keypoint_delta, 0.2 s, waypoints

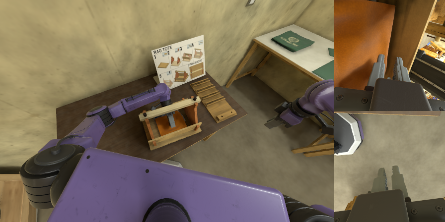R 463 460 194, 1 100 0, 77 -1 64, 14. L 32 631 261, 26 65 -71, 23 -76 -61, 20. Base. Head 11 61. Camera 702, 0 87 49, 100 0 0

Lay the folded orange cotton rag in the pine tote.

R500500500 L500503498506470486509477477
